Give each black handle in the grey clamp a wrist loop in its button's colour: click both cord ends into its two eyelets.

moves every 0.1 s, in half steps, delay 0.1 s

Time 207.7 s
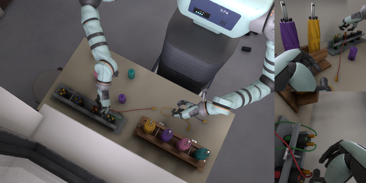C573 R464798324453584474537492407008t515525591i515554591m505537562e456745425 L547799326448570548568500573008t515475590i515446591m505464562e650788353

R534496505511514469500
R537500505509512470500
R540502506509512470500
R541504505510512468500
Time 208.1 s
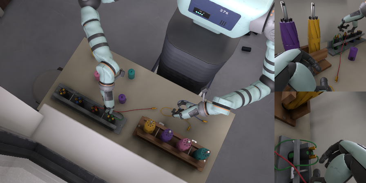C573 R472798325472595486525493403008t515525591i515554591m505537562e456743422 L547799326448570548568500573008t515475590i515446591m505464562e650788353

R543506504510512468500
R546508505508512468500
R547510507506512469500
R549512510505510468500e504510495
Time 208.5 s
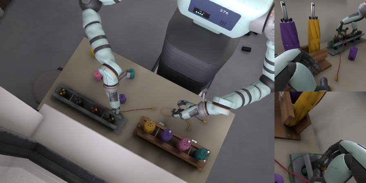C573 R482801326495600494514495401008t515525591i515554591m505537562e457745420 L547799326448570548568500573008t515475590i515446591m505464562e650788353

R551514511505510468500
R553516510505510468500
R556518511505508466500
R558522512505508466500
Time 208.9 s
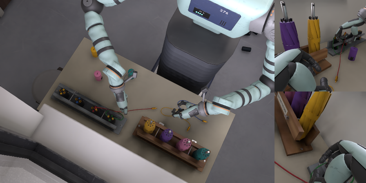C573 R495805328519598498505497400008t515525591i515554591m505537562e458748420 L547799326448571548568500573008t515475590i515446591m505464562e650788353

R559524514503506467500
R559526516501506468500
R558530519500504466500
R546536519502504465500
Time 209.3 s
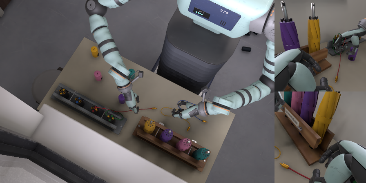C573 R508811331544590498499498400008t515525591i515554591m505537562e461755422 L547799326448570548568500573008t515475590i515446591m505464562e650788353

R531538515502506470500
R516524509502504483500
hold
hold
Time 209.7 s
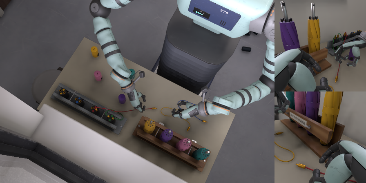C573 R515817334559581498496500400008t515525591i515554591m505537562e465762424 L547799326448571548568500573008t515475590i515446591m505464562e650788353

hold
R526508493499498498500
R547520486499496498500
R547526486500496500500
R536528490498496501500
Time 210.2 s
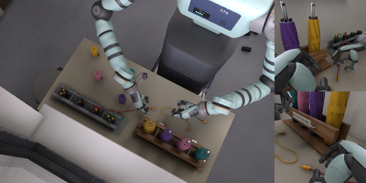C573 R520819332560580499498500400008t515525591i515554591m505537562e467765421 L547799326448571548568500573008t515475590i515446591m505464562e650788353

R522526495
R512520501
R505514502500500500500
R503508501
